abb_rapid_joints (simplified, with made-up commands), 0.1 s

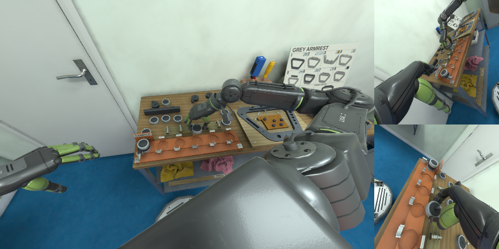R joints 37 81 -47 127 89 -52 -16, 358 -249 92, -2 0 -100, 56 83 -1, 42, tips 16 20 124, 23 76 125, 7 77 125, -10 43 56, -22 42 51. L joints 50 83 -48 134 114 -44 -30, 334 170 197, 10 -29 -95, -33 89 -31, 96, tips 15 12 123, 21 -106 124, 4 -106 125, -13 -107 122, -28 -104 102. Torso joints 412. Base. Head -30 52. Camera 86 -38 553, 53 -31 -79, -50 -87 0
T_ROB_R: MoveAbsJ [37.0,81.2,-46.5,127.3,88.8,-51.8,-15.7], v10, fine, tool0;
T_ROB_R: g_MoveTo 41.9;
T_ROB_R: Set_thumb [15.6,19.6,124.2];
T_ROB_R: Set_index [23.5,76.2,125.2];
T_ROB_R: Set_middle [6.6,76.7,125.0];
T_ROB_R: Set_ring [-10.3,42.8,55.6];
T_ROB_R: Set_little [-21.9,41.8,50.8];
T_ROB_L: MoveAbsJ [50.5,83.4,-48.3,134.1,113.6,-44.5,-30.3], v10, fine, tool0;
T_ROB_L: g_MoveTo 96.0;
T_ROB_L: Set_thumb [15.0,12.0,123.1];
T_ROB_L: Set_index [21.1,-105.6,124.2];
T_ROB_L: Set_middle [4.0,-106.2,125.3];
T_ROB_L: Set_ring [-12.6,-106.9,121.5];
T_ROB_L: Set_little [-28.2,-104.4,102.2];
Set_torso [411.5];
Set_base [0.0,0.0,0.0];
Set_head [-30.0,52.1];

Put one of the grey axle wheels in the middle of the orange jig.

T_ROB_R: MoveAbsJ [35.5,81.2,-47.2,128.2,94.3,-52.7,-27.5], v200, fine, tool0;
T_ROB_R: g_MoveTo 26.8;
T_ROB_R: Set_thumb [17.8,51.7,114.1];
T_ROB_R: Set_index [21.5,59.3,121.3];
T_ROB_R: Set_middle [6.5,60.6,120.0];
T_ROB_R: Set_ring [-10.4,43.1,55.2];
T_ROB_R: Set_little [-21.2,41.0,51.6];
Set_base [-0.1,0.2,0.0];
